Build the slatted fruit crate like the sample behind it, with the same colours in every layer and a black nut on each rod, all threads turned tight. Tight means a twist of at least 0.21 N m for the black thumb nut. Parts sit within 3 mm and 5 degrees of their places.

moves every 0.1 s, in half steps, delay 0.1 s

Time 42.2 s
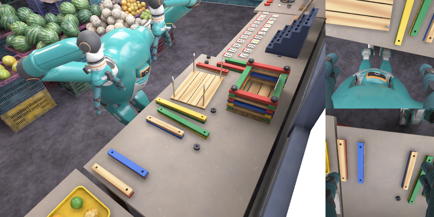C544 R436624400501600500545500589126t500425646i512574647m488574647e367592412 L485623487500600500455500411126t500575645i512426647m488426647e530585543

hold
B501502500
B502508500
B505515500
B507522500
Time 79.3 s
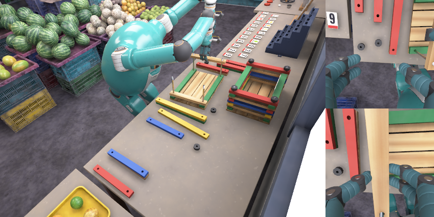C544 R548660522501600502449502414022t500481645i512520646m488520646e510613458 L556641558500600500443500418061t500540645i512461647m488461647e550604630

R500566503
R498578501e506532498
R499576498e504530495
R499566498e502534493
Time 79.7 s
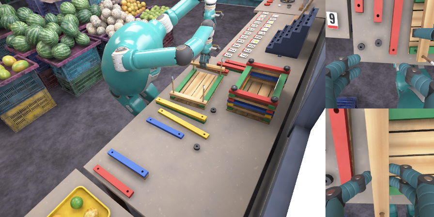C544 R548675523499600499449499414022t500480645i512520646m488520646e511619459 L556641558500600500443500418061t500540645i512461647m488461647e550604630

R500548500
R498532501
hold
R500504500
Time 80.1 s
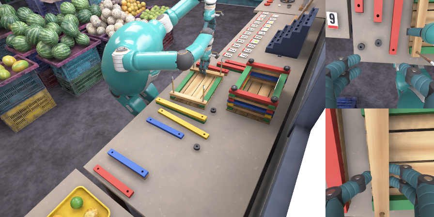C544 R548685522499600499449499414022t500480645i512520646m488520646e512625458 L556641558500600500443500418061t500540645i512461647m488461647e550604630

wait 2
R500500500t500514495i500487496m500488496
R500498500t500505499i500495499m500496499
Rt500499500i500501500m500501500
R500492500t500498500i500502500m500502500
R500474500t500497500i500503500m500503500
R499454496t500497500i500504500m500504500
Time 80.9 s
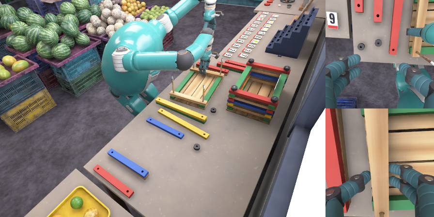C544 R548684523499600500449499414026t500478645i512521647m488521646e512625458 L556641558500600500443500418061t500540645i512461647m488461647e550604630

R489446473t500488500i500512500m500512500
R478448449500502500500t500484500i500516500m500516500
R467470424500504500500m500513500
R460492412500504500500t500492500
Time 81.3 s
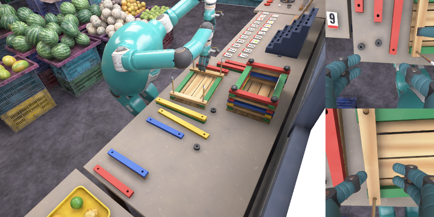C544 R546673517500600500448499414046t500468646i512531647m488531647e509619452 L556641558500600500443500418061t500540645i512461647m488461647e550604630

R458502406500504500500
R458502406500504500500
R458504406500504503500
R458504406500504503500
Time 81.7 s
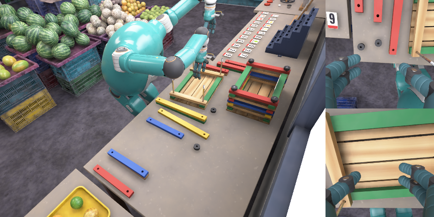C544 R537672497500600500446500416061t500460646i512539647m488538646e498619433 L556641558500600500443500418061t500540645i512461647m488461647e550604630

R458502406500504500500
R458502406500506500500e421498437
R458504406e418494442
R458504406498504501500e413494449
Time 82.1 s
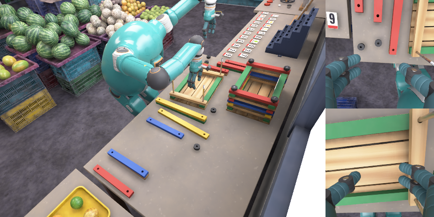C544 R528673476500600500443500418061t500460646i512539647m488538646e481620418 L556641558500600500443500418061t500540645i512461647m488461647e550604630

R457504407498506501500
R459502408
R459508408501504502500
R459514408500504500500
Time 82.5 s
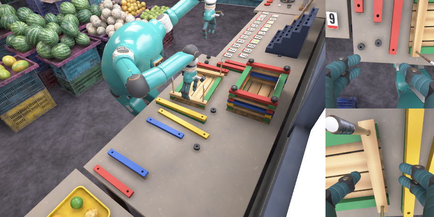C544 R517674453500600500440500420061t500460646i512539647m488538646e456619406 L556641558500600500443500418061t500540645i512461647m488461647e550604630

R459520408500504500500
R459522410500504500500
R463522420498504501500
R470524432498504501500
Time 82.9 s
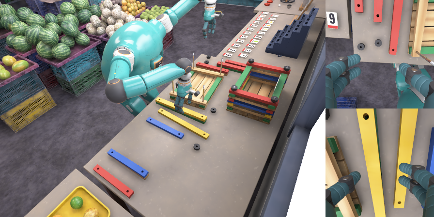C544 R509678435500600501438501422061t500460646i512539647m488538646e442619403 L556641558500600500443500418061t500540645i512461647m488461647e550604630

R480524455
R489522476
R495512491
R499504498
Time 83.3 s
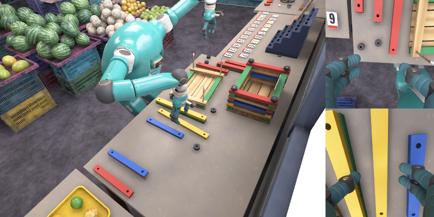C544 R505683424500600500436500423061t500460646i512539647m488538646e434619403 L556641558500600500443500418061t500540645i512461647m488461647e550604630

hold
hold
R503524500500502500500t500508500i500492500m500492500
R503544500t500512500i500488500m500488500
R502540499500504500500t500512500i500488500m500488500e507506500
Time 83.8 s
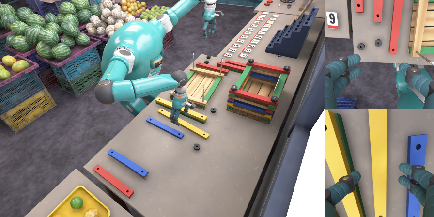C544 R505685424500600500436500423059t500461646i512538647m488537646e434620403 L556641558500600500443500418061t500540645i512461647m488461647e550604630

R502526499t500512500i500488500m500488500
Rt500512500i500488500m500488500
Rt500507498i500494499m500495499
R498502501t500517494i500487496m500487496
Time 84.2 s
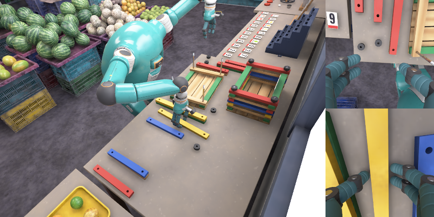C544 R505691424500600500434500425029t500477646i512523647m488523647e435621403 L556641558500600500443500418061t500540645i512461647m488461647e550604630

Rt500524489i500481493m500482493
R500500500i500481493m500481493
Rt500523489i500481493m500481493
Rt500523490
hold
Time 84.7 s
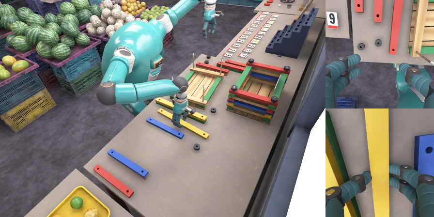C544 R505692424500600500434500425022t500481644i512520646m488520646e435621403 L556641558500600500443500418061t500540645i512461647m488461647e550604630

Rt500522490
R501496502
R501478502
R501452502500502500500
R502424506500504500500
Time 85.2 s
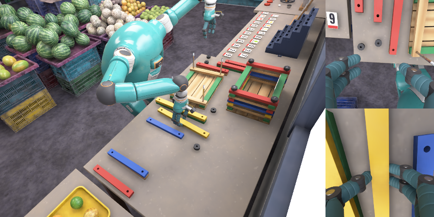C544 R505687424500600500434500425022t500481644i512520646m488520646e434620403 L556641558500600500443500418061t500540645i512461647m488461647e550604630

R503404513500508500500
R505396526500516500500
R509398538500522500500
R513400546500524500500e533472507
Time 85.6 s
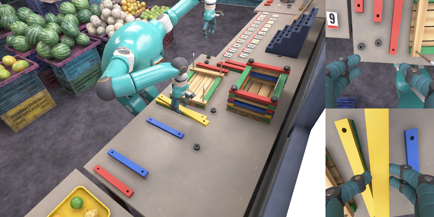C544 R506668429500600500428500431022t500481644i512520646m488520646e435616404 L556641558500600500443500418061t500540645i512461647m488461647e550604630

R512406551500526500500e544468511
R514432567501536502500
R519464584501544502500
R521486593500548500500
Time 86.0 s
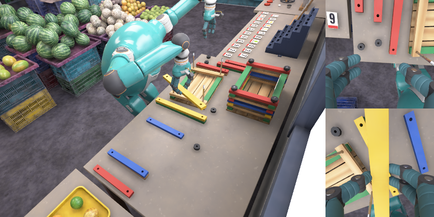C544 R509650442500600500413500450022t500481644i512520646m488520646e444610405 L556641558500600500443500418061t500540645i512461647m488461647e550604630

R520496595500550500500
R520500595500552500500e571480526
R520500595500552500500e570476532
R520498595500552500500e572476538
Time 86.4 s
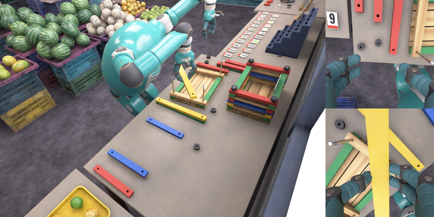C544 R513649463500600499401500485022t500481644i512520646m488520646e460607410 L556641558500600500443500418061t500540645i512461647m488461647e550604630

R520500595502552499500e571478544
R520500595502552499500t500521491i500482493m500482494e569476550
R519500594500550500500e565474556
R517500588500546500500
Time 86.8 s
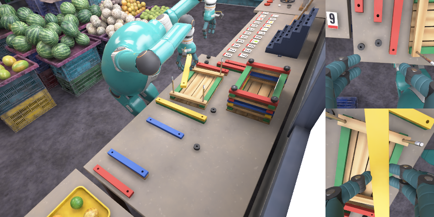C544 R518649484500600500403500524022t500481644i512520646m488520646e476602420 L556641558500600500443500418061t500540645i512461647m488461647e550604630

R516498576502542499500
R511498554502532499500
R508500534502520499500
R502502516
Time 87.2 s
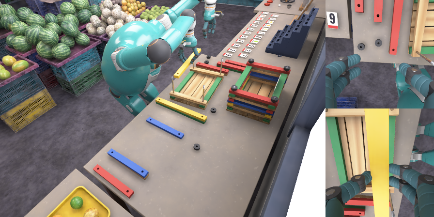C544 R520649499500600500413500550022t500481644i512520646m488520646e487597432 L556641558500600500443500418061t500540645i512461647m488461647e550604630

R501500504500502500500
hold
hold
hold
R486500505502500499500
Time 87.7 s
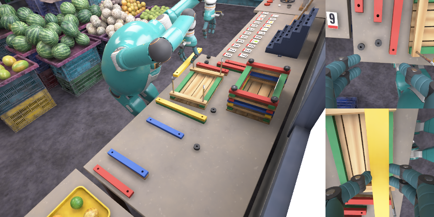C544 R521649500500600500414500551022t500481644i512520646m488520646e488596433 L556641558500600500443500418061t500540645i512461647m488461647e550604630

R475502514
R472504516502498499500t500520492i500483494m500483494
R474506515
R482508509
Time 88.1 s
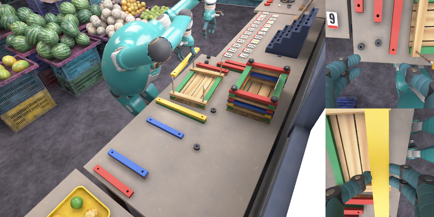C544 R517650502501600501414500551022t500481644i512520646m488520646e488596433 L556641558500600500443500418061t500540645i512461647m488461647e550604630

R489508506
R495510504
R498512501
R500514500t500520492
